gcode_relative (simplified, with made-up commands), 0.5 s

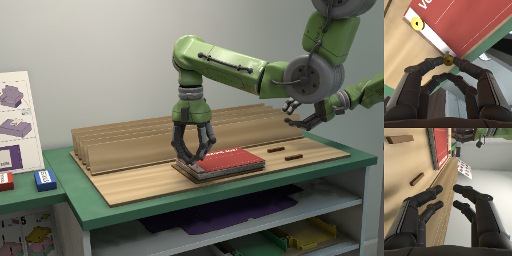R 445 -37 931, 26 94 -21, 1 22 98, 19, tips 18 -17 147, 18 17 147, -18 17 147, -18 -18 147. L 339 337 894, 0 0 -100, -73 -69 0, 14, tips 19 15 146, 18 -15 146, -18 -6 146, -18 4 146. Base. Camera -649 799 1257, 88 -41 -25, -43 -90 -3

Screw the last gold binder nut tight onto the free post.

T1 G91 G1 X-0.1 Y0.1 Z0.1 A0.0 B0.0 C0.0 S19.0
T2 G91 G1 X0.2 Y0.0 Z-4.0 A0.1 B0.0 C-0.3 S0.6
